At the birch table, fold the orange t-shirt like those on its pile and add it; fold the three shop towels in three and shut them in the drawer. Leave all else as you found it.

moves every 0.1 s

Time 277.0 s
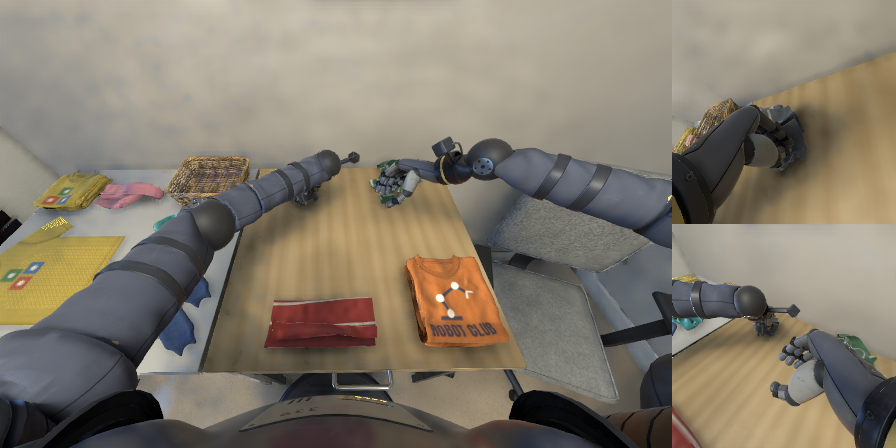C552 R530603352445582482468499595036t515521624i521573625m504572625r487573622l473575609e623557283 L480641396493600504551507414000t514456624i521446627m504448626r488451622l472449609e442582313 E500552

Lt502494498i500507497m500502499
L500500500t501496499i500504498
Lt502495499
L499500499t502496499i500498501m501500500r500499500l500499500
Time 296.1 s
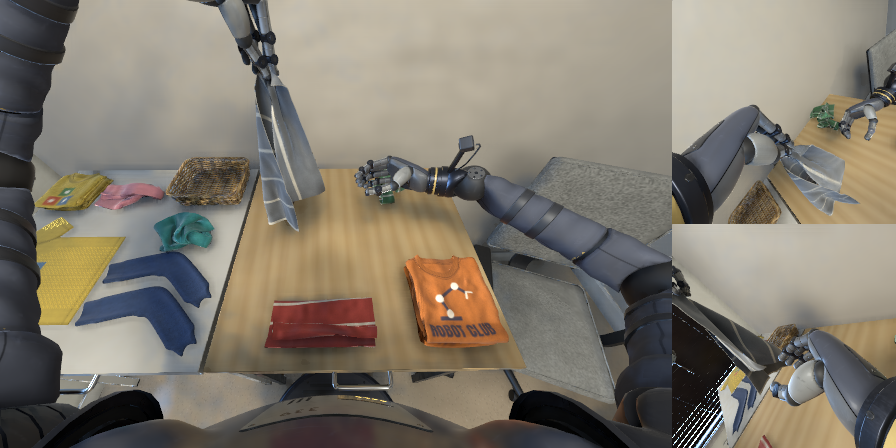C552 R516590349408521465465500594036t515521624i521573625m504572625r487573622l473575609e618581281 L472535353521597508452517414000t513457625i522450626m504449626r487453622l472451610e394543303 E500552

hold
hold
hold
hold
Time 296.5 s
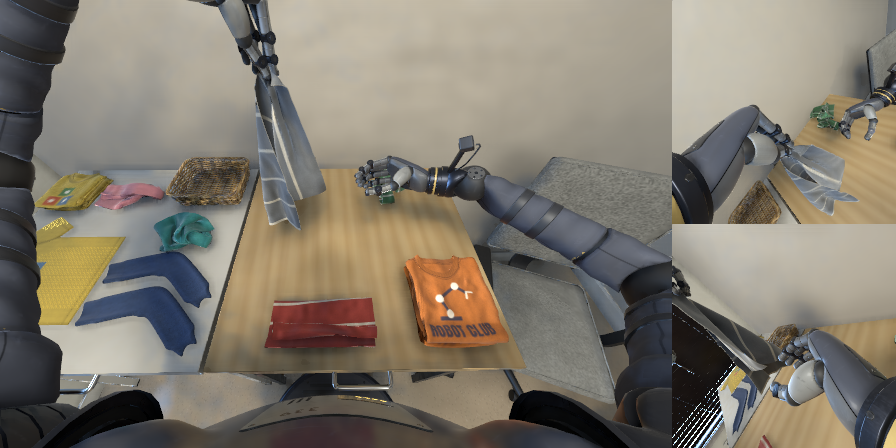C552 R516590349408521465465500594036t515521624i521573625m504572625r487573622l473575609e618581281 L472535353521597508452517414000t513457625i522450626m504449626r487453622l472451610e394543303 E500552

hold
hold
hold
hold
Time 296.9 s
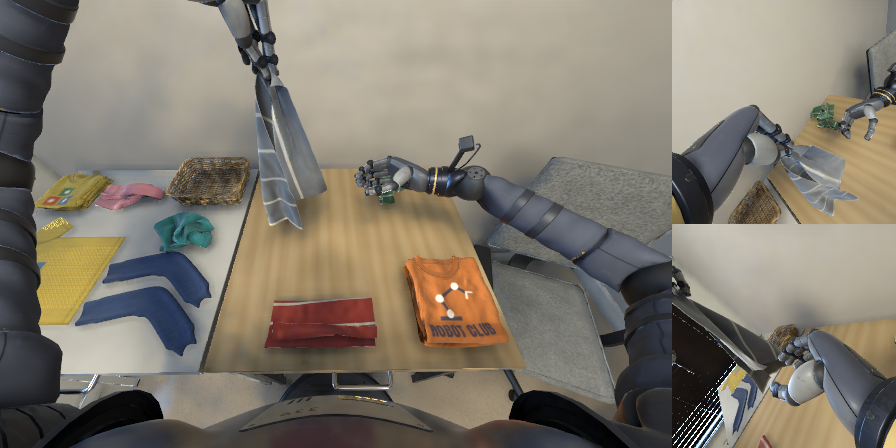C552 R516590349408521465465500594036t515521624i521573625m504572625r487573622l473575609e618581281 L472535353521597508452517414000t513457625i522450626m504449626r487453622l472451610e394543303 E500552

hold
hold
hold
hold
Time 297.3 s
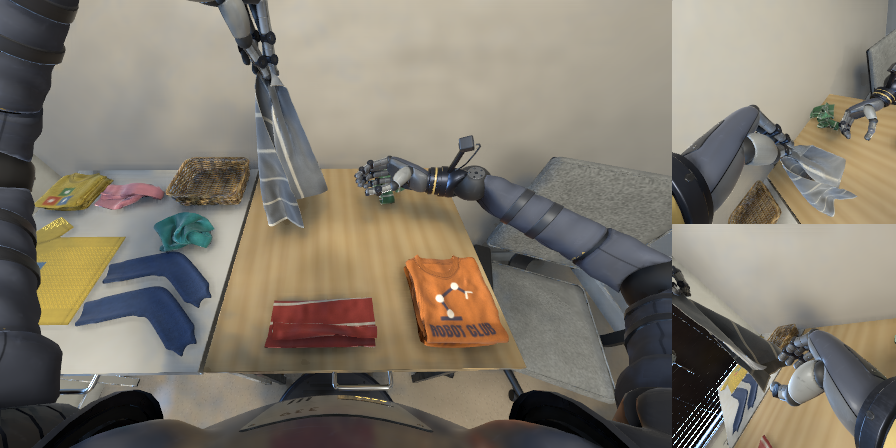C552 R516590349408521465465500594036t515521624i521573625m504572625r487573622l473575609e618581281 L472535353521597508452517414000t513457625i522450626m504449626r487453622l472451610e394543303 E500552

hold
hold
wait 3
R495500501500501501500
R489501502499501502500
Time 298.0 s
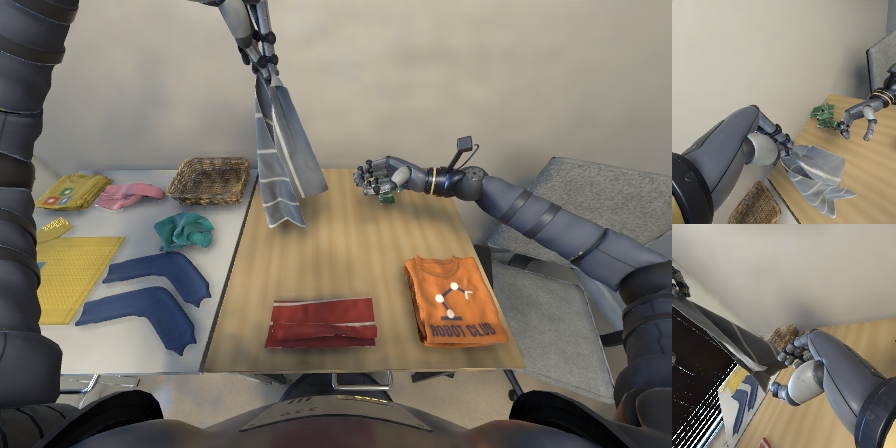C552 R514590350408520466465500594036t515521624i521573625m504572625r487573622l473575609e617581281 L472535353521597508452517414000t513457625i522450626m504449626r487453622l472451610e394543303 E500552

R483501502499501502500
R479502503499502503500e489514507
R478501502498503504500e488516506 Le499498498
R478502501498503504500e488512506
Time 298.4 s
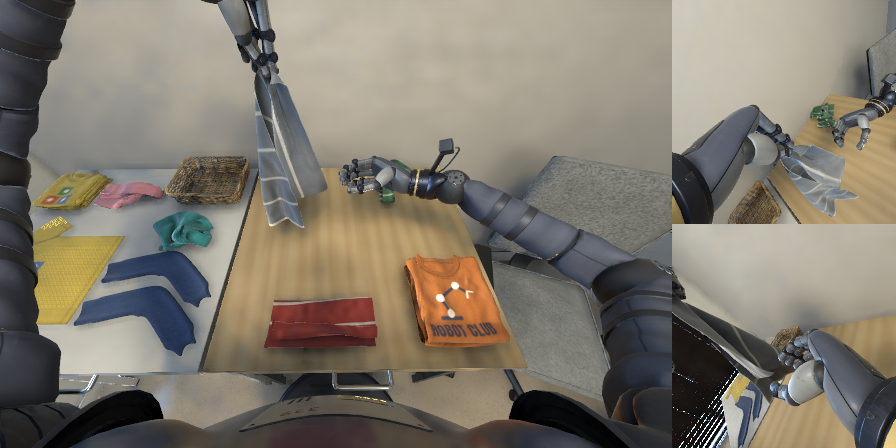C552 R505590351406514469468500595036t515521624i521573625m504572625r487573622l473575609e613585284 L472534353521598508452517414000t513457625i522450626m504449626r487453622l472451610e394542303 E500552

R478500499499502503500e489507507
R477501497500502502500e490504508
R477501496500502502500e491501509
R479501495
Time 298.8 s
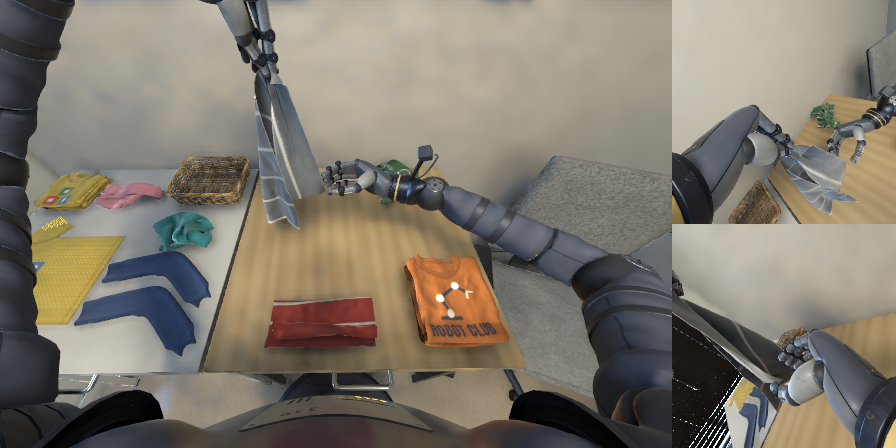C552 R495591350405511471471500596036t515521624i521573625m504572625r487573622l473575609e608588288 L472534353521597508452517414000t513457625i522450626m504449626r487453622l472451610e394542302 E500552

R484500494
R489500494
R494500497500501501500
R498500499
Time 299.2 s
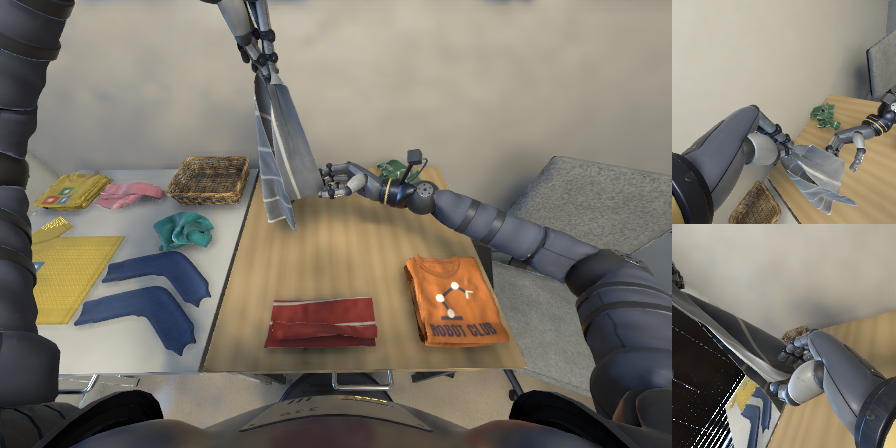C552 R490591348405510472471500596036t515521624i521573625m504572625r487573622l473575609e606587290 L472534353521597508452517414000t513457625i522450626m504449626r487453622l472451610e394542303 E500552

R500500500500500500500
hold
hold
hold
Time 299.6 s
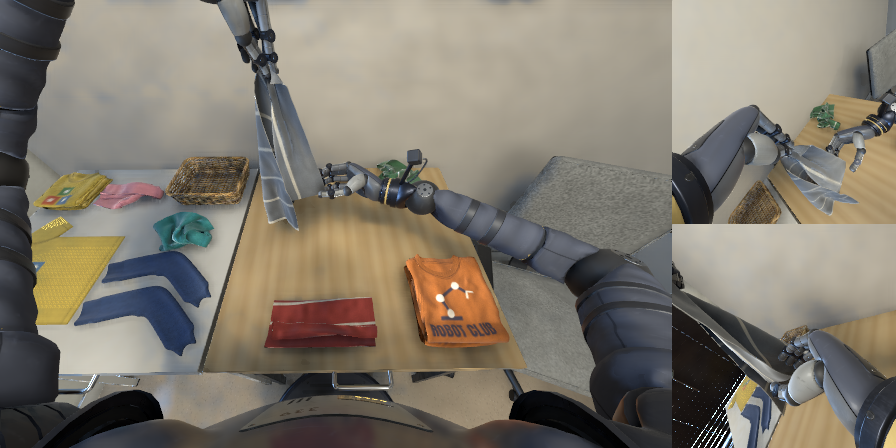C552 R491591348405510471471500596036t515521624i521573625m504572625r487573622l473575609e606587290 L472534353521597508452517414000t513457625i522450626m504449626r487453622l472451610e394542302 E500552

hold
hold
hold
hold
